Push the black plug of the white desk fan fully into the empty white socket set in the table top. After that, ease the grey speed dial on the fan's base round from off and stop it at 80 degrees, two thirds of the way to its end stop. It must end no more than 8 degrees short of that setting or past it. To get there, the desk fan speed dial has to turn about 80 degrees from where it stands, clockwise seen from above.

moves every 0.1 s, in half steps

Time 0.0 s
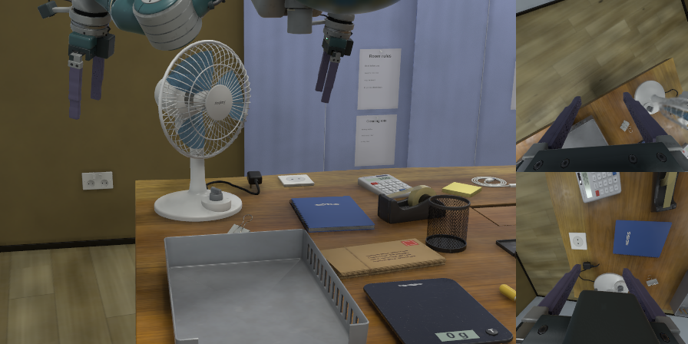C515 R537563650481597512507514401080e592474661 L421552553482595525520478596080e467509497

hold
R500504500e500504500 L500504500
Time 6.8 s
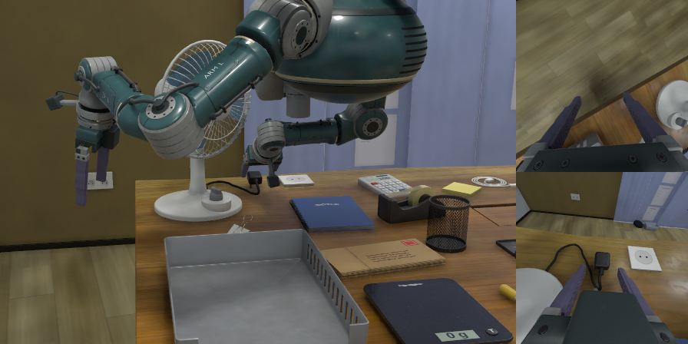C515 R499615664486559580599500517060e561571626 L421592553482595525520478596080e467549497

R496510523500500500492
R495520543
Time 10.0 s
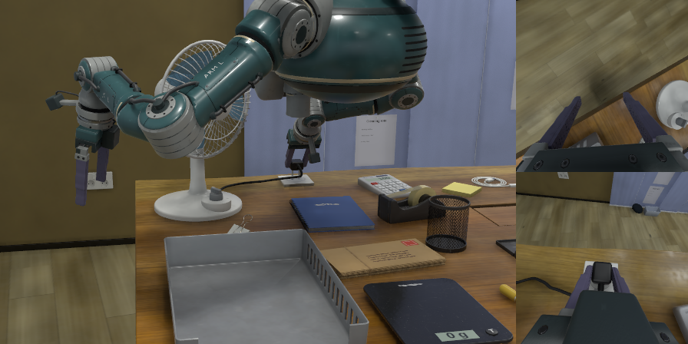C515 R525616690488572568599501517035e585557644 L421592553482595525520478596080e467549497

R501512498e498498503
R501514498
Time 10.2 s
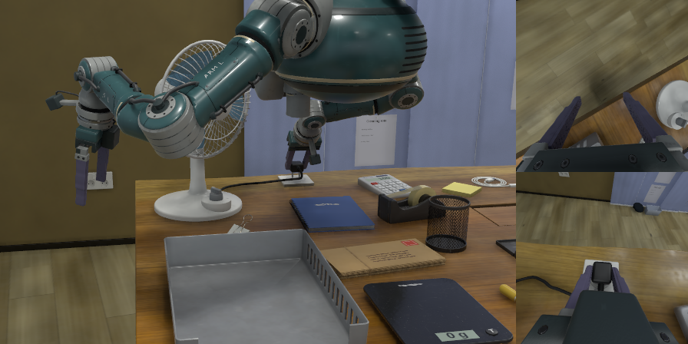C515 R525618690488573568598500518035e585557644 L421592553482595525520478596080e467549497

R501514498
R501518498498500499500
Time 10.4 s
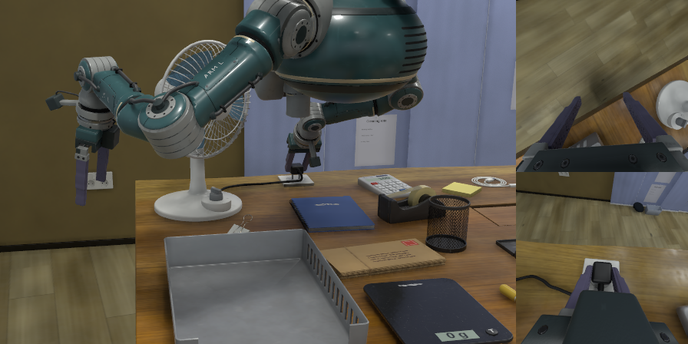C515 R525619690488573568598500517035e585557644 L421592553482595525520478596080e467549497

R502520501
R502520501
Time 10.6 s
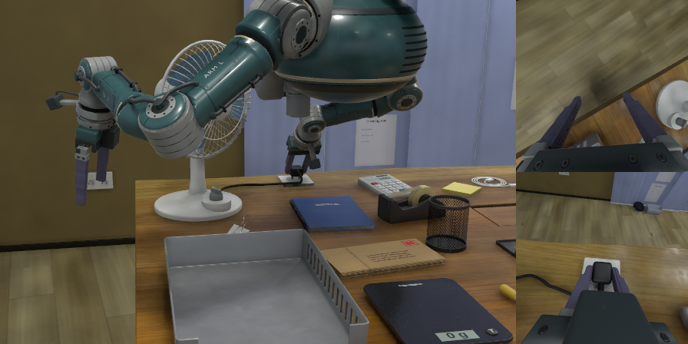C515 R525621690488573567598500518035e584558643 L421592553482595525520478596080e467549497

R502522501
R501522503
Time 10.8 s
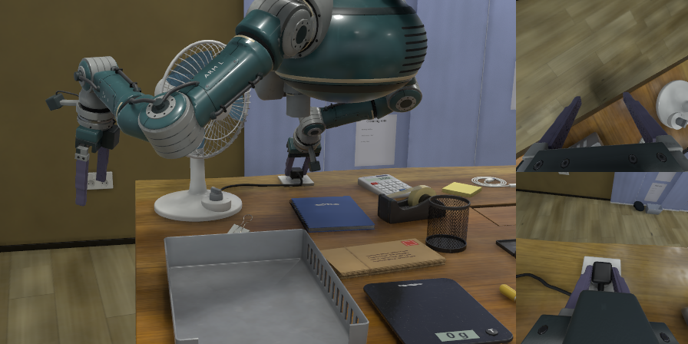C515 R525622690488573567598500517035e584558643 L421592553482595525520478596080e467549497

R501524503
R502524505
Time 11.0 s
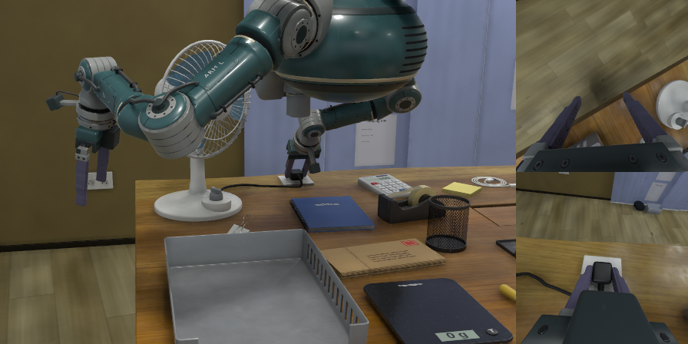C515 R525623690488573568598500518035e583559642 L421592553482595525520478596080e467549497

R502518505
R500500500500500500500
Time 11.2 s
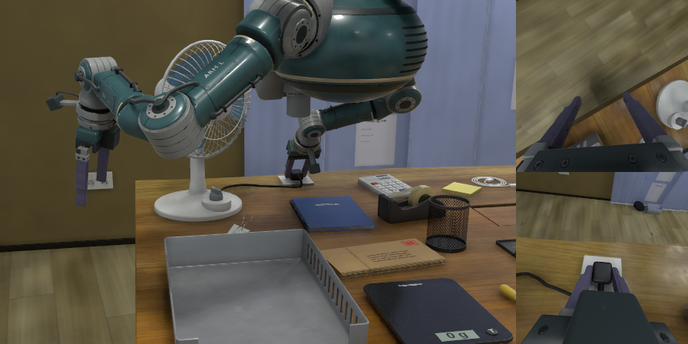C515 R525623690488573568598500518035e583559642 L421592553482595525520478596080e467549497

hold
hold
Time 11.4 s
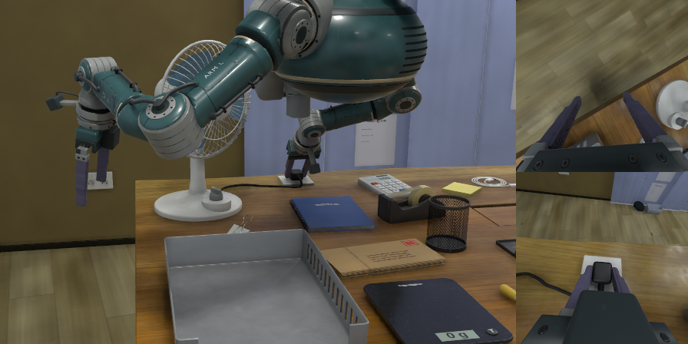C515 R525623690488573568598500518035e583559642 L421592553482595525520478596080e467549497

hold
hold
R500498500
R500496500
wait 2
R500498500500500500515
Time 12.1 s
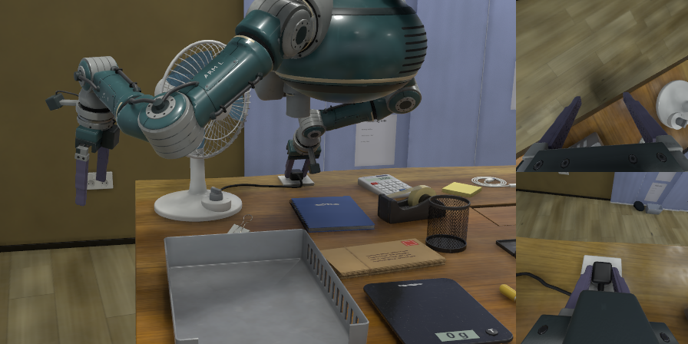C515 R525623690488573568598500517035e583559642 L421592553482595525520478596080e467549497

R500502500500500500519
hold
hold
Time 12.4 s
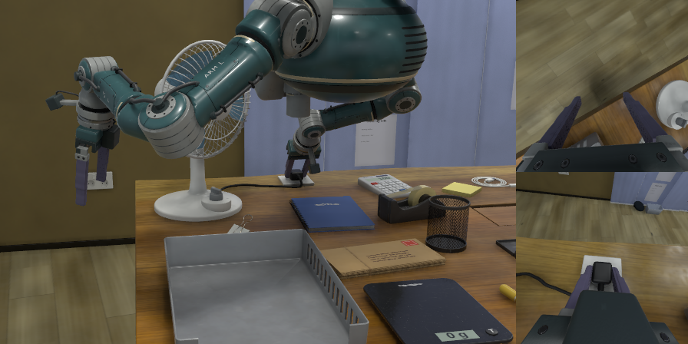C515 R525623690488573568598500517038e583559642 L421592553482595525520478596080e467549497

hold
hold
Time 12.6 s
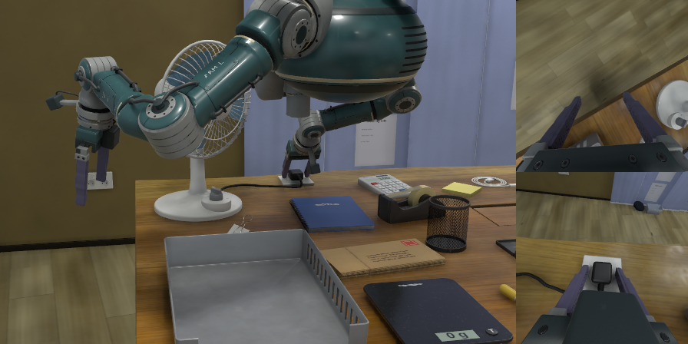C515 R525623690488573568598500517051e583559642 L421592553482595525520478596080e467549497

hold
hold
hold
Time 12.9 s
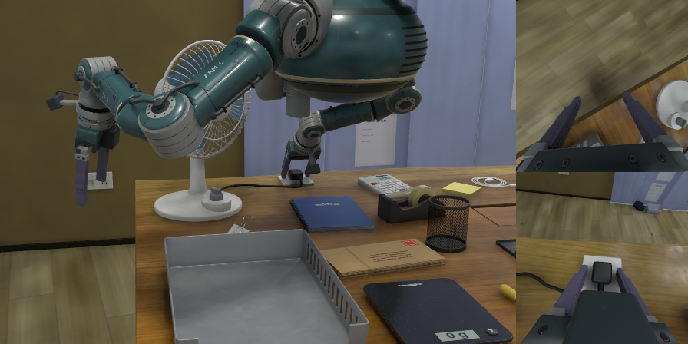C515 R525623690488573568598500517054e583559642 L421592553482595525520478596080e467549497

R502466492 L517508519503492486460
R507434483 L535516536507484472460
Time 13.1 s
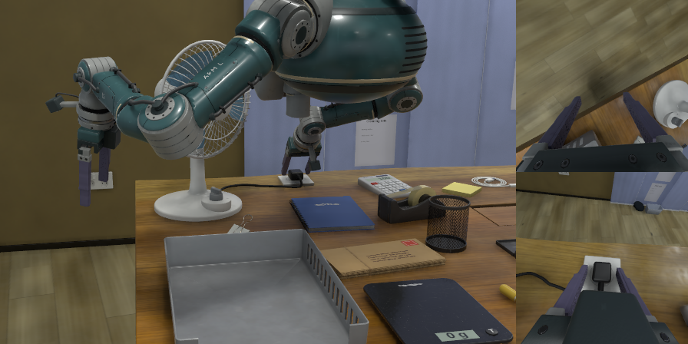C515 R525619688488573567598500518054e584558643 L423593555488596526515476596080e467549498

R518418485 L543518547508480465460
R525424489 L544516545507482467500
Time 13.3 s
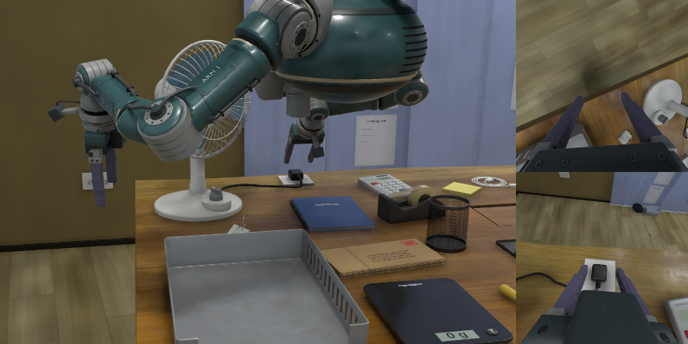C515 R527610687488573567598500518054e588555644 L428595560498596529505472596067e466551503

R524438493 L542516544507482467460
R523456497e522462519 L544516545508482465468
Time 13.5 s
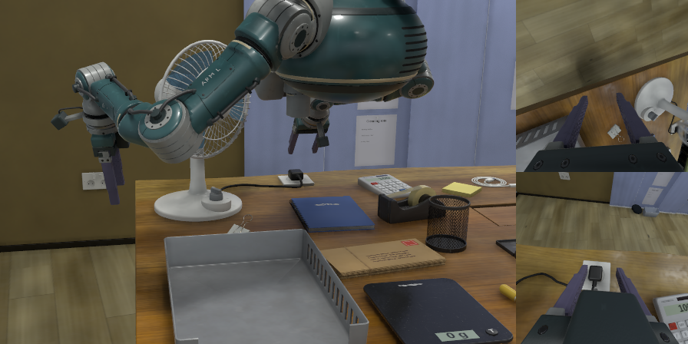C515 R529604686488573567598500518054e591551646 L432597565508595531495469595049e465553506

R513478501 L541516546508480465500
L541514546508480465500
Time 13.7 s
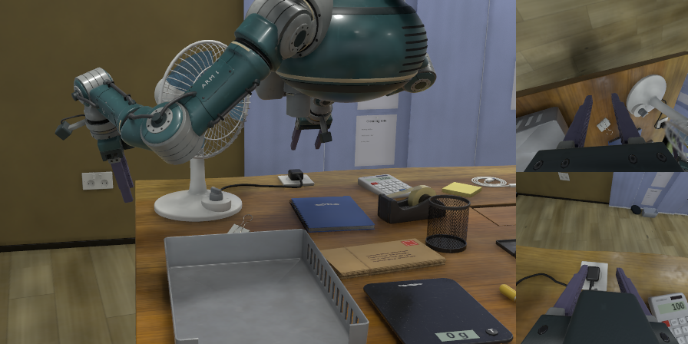C515 R531603686488573567598500518054e592548648 L435598568515593534487468594036e465555510

L541514546508480465500
L541514546508482465500
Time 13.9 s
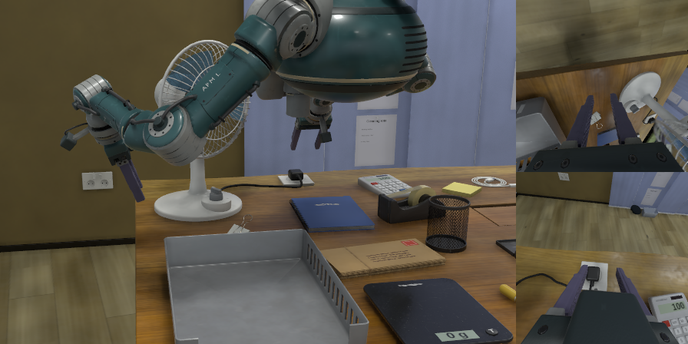C515 R531603686488573568598500518054e592548648 L441600575526588539473468591031e466556514

R500498500 L539512545507482467500
L539512545507480467500
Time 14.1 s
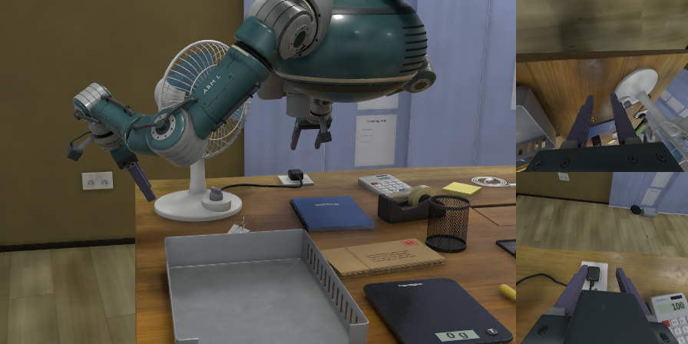C515 R531603686488573568598500517054e592548648 L444601578532585542466469589031e467558517

R500500500 L541512546508480465500
L541514546508482465500
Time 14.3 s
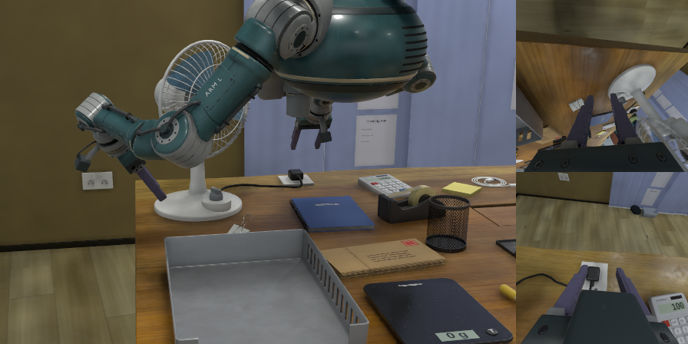C515 R531603686488573568598500517054e592548648 L450603584541577548453473584031e468559520

L538512546507482467500
L538512546507480467500
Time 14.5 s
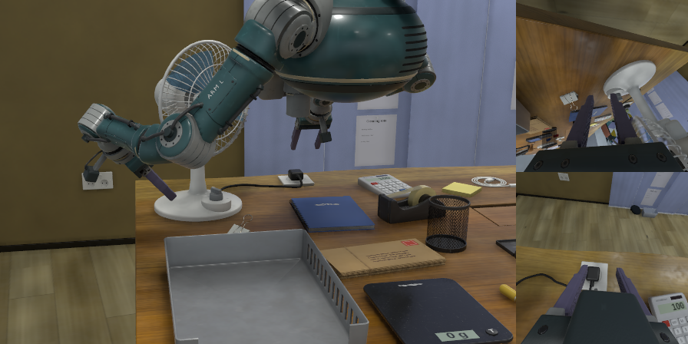C515 R531603686488573568598500517054e592548648 L452604588546573551447476581031e469561523

L538512546508480465500
L538512546508480465500
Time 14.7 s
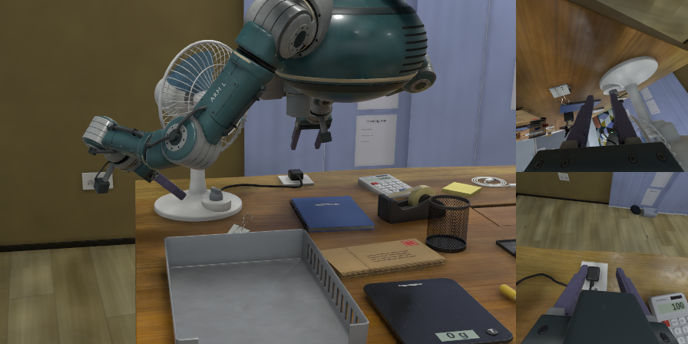C515 R531603686488573568598500517054e592548648 L458605594552563558436483575031e471562526

L535510547508480465500
L535510547507482467500
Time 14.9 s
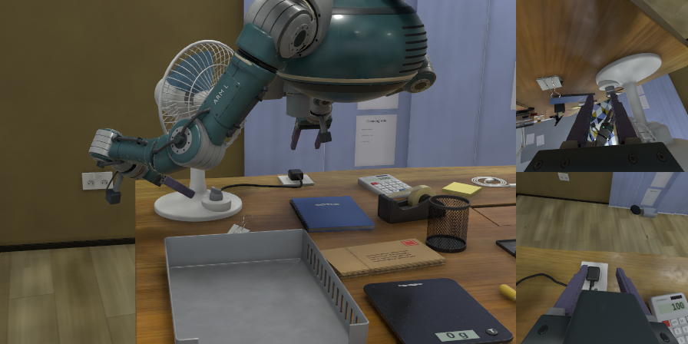C515 R531603686488573568598500517054e592548648 L461607599555554564429489570031e473564529

L535512547508482470500
L535512547508482473500
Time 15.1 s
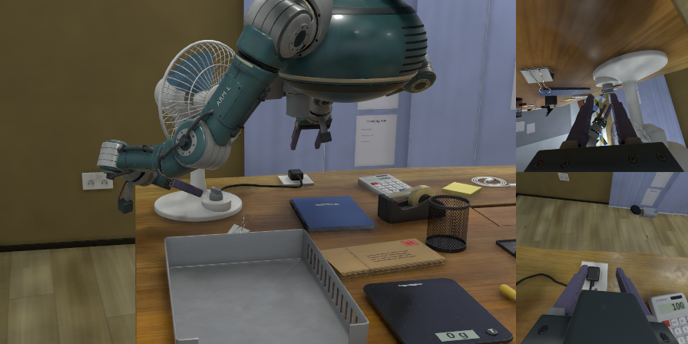C515 R531603686488573568598500517054e592548648 L465608604556546569424495565031e475565532

L535514547507482479500
L531516547508484486500
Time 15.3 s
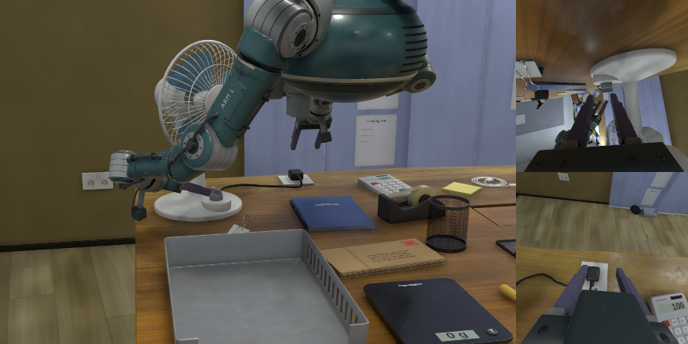C515 R531603686488573568598500517054e592548648 L468609608555541572421499561031e478566535

L522514538507488492500
L514510524505494496500
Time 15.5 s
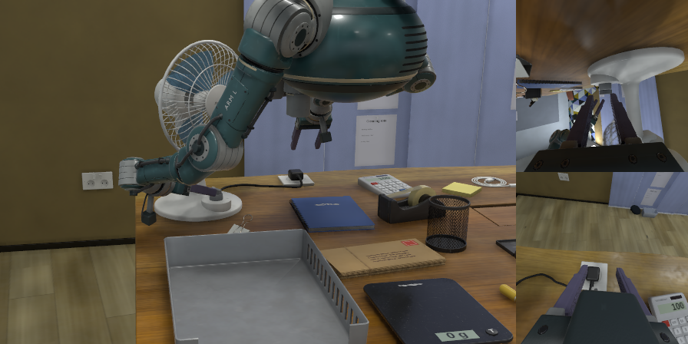C515 R531603686488573568598500517054e592548648 L471611613553537576418500557031e480567537

L507504513501496498500
L502500505500498500500
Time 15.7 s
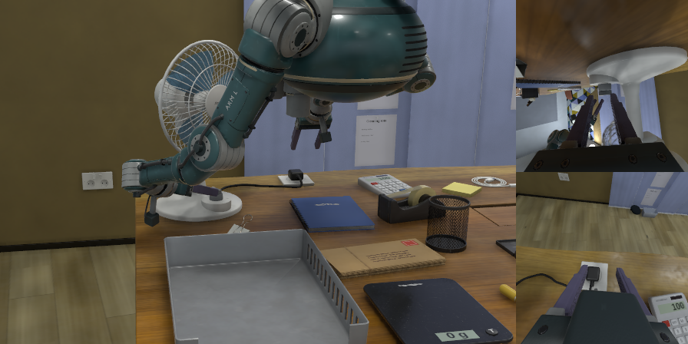C515 R531603686488573568598500517054e592548648 L472611614552537577417500556031e481567537

L500500500
hold
hold
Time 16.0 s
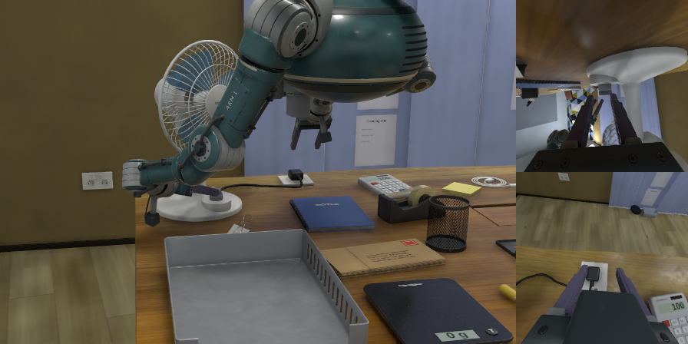C515 R531603686488573568598500518054e592548648 L472611614552537577417500556031e481567537

hold
L506502510
L512502520
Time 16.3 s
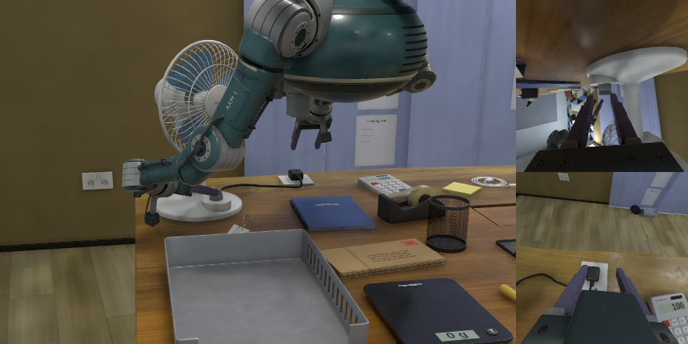C515 R531603686488573568598500518054e592548648 L472611614552537577417500556031e481567538

L516504525500502500500
L513504521
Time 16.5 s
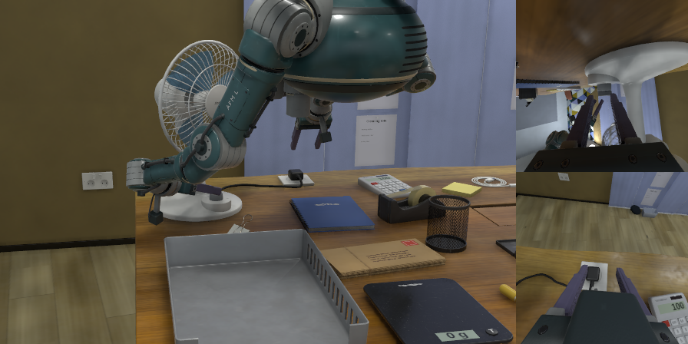C515 R531603686488573568598500518054e592548648 L474611617553537577418500557031e481567540

L511502517
L509502512
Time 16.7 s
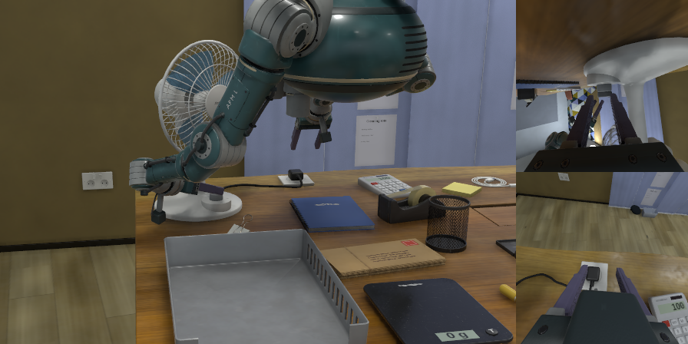C515 R531603686488573568598500518054e592548648 L475612619553537576418500557031e482566541

L505502507
L503500506
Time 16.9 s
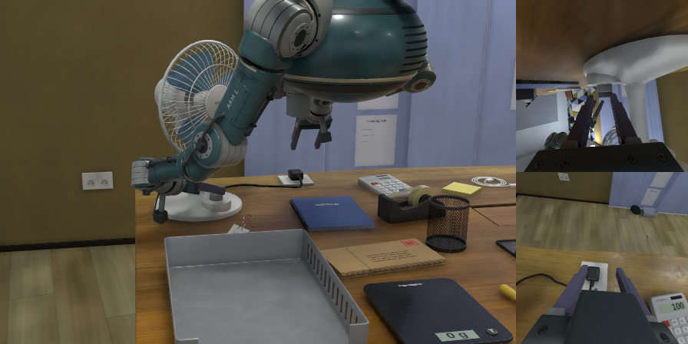C515 R531603686488573568598500517054e592548648 L476612620553537576418500557031e482566542

L503498506
L503500506
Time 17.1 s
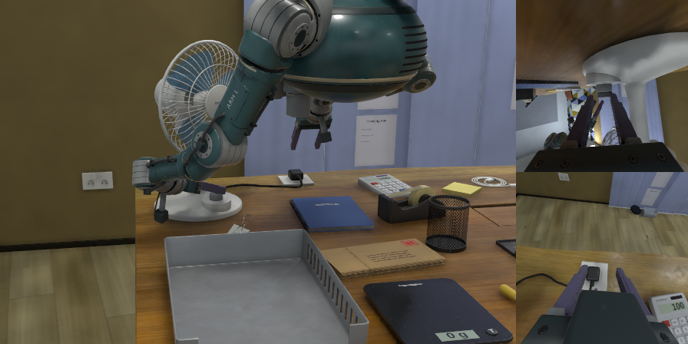C515 R531603686488573568598500518054e592548648 L476612621553537576418500557031e482566542

L503500506
L505500507
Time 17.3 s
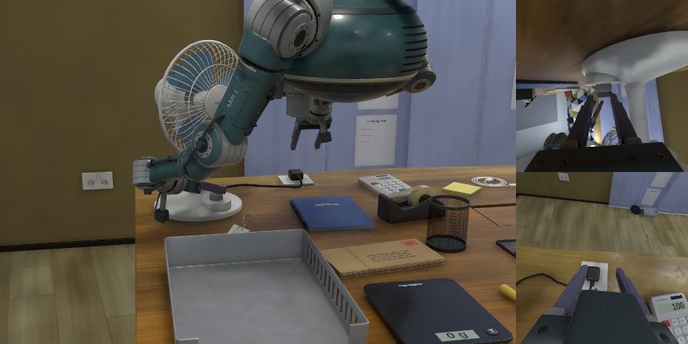C515 R530603686488573568598500518054e592548648 L476612621553537577418500557031e482566542

L508500507
L506502506
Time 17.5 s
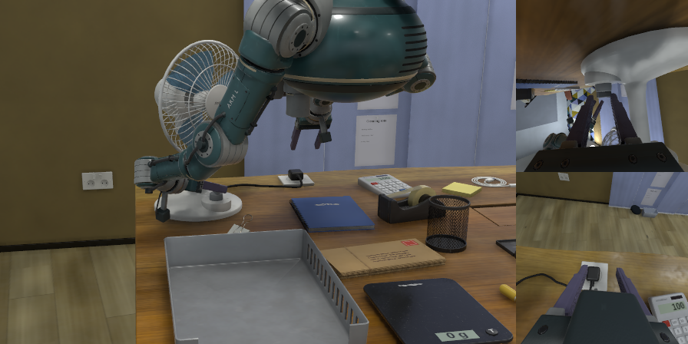C515 R531603686488573568598500518054e592548648 L477612622553537577418500557031e483566543

L504502505
L503500506500500500489
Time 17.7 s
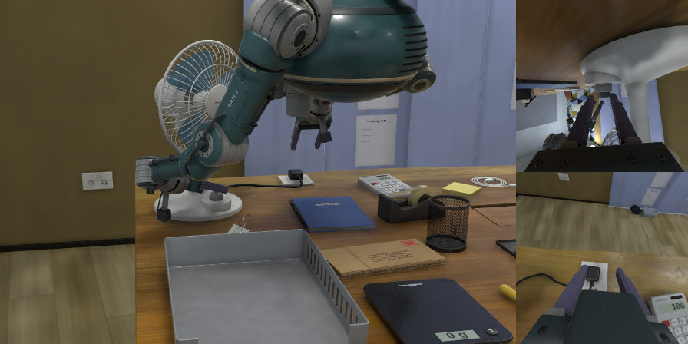C515 R531603686488573568598500518054e592548648 L477612623553537577418500557031e483566543

L502500508
L501500510
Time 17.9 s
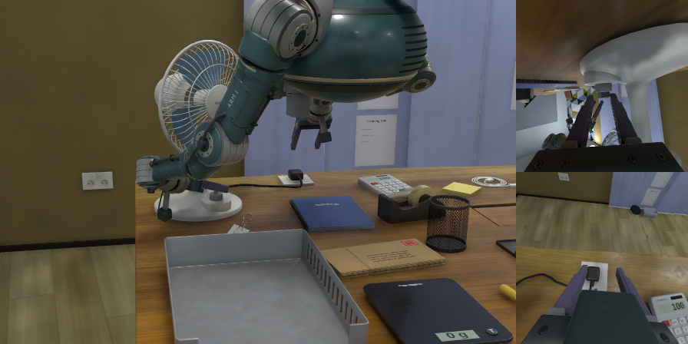C515 R531603686488573568598500518054e592548648 L477612623553537577418500557031e483566544

L499500511
L498500508
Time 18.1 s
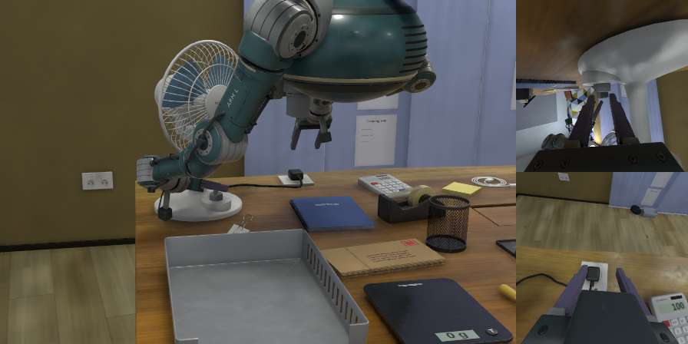C515 R531603686488573568598500518054e592548648 L477612625553537576418500557023e482565545

hold
hold
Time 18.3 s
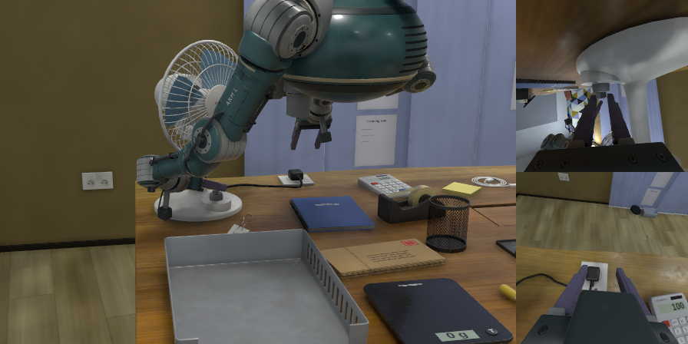C515 R531603686488573568598500518054e592548648 L477612625553537576418500557020e482565546

L500500500500500500487
hold
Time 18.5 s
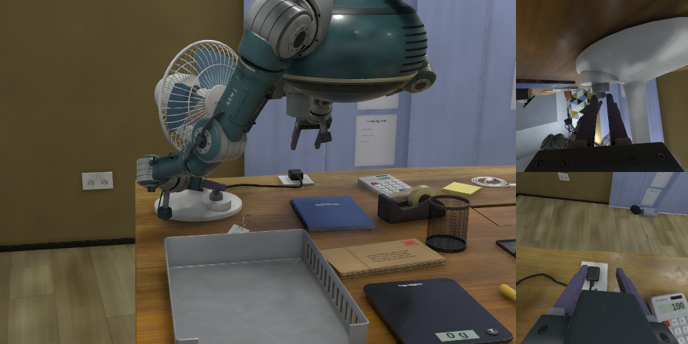C515 R531603686488573568598500518054e592548648 L477612625553537577418500557016e482565546

hold
L500500500500500500497
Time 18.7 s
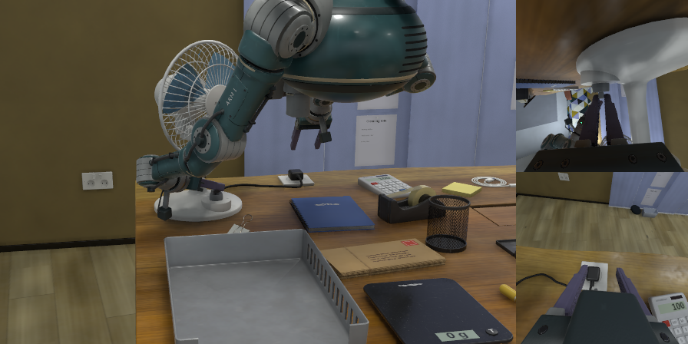C515 R531603686488573568598500518054e592548648 L477612625553537576418500557009e482565546

hold
L500500500500500500496
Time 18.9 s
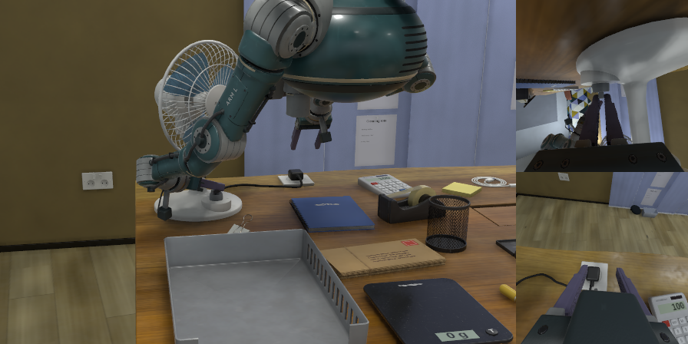C515 R531603686488573568598500518054e592548648 L477612625553537576418500557009e482565546

hold
hold
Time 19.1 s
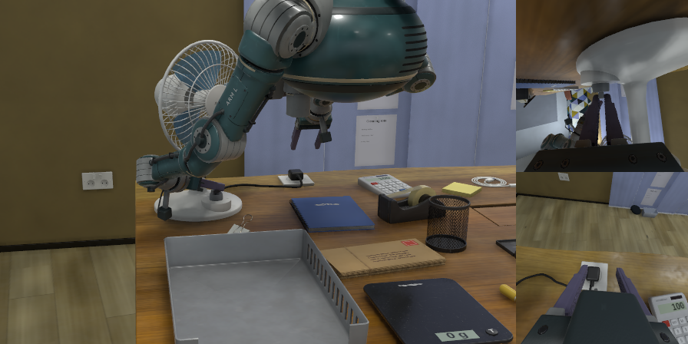C515 R531603686488573568598500518054e592548648 L477612625553537576418500557009e482565546

hold
L500500500500500500523
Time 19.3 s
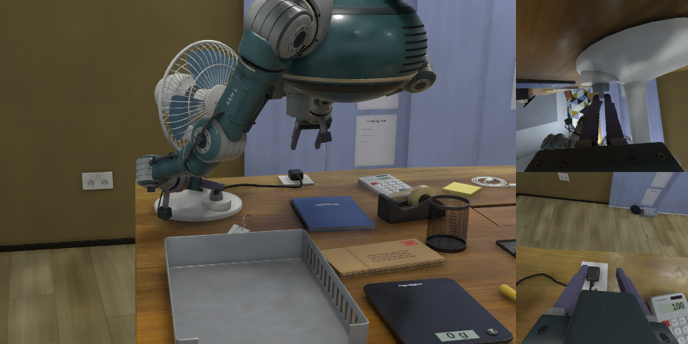C515 R531603686488573568598500518054e592548648 L477612625553537576418500557009e482565546

hold
hold
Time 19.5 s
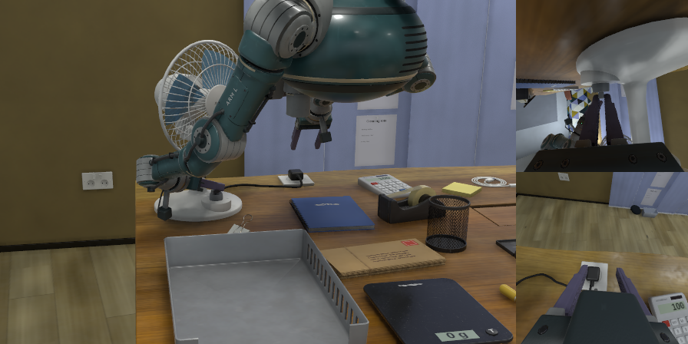C515 R531603686488573568598500518054e592548648 L477612625553537576418500557009e482565546

hold
hold
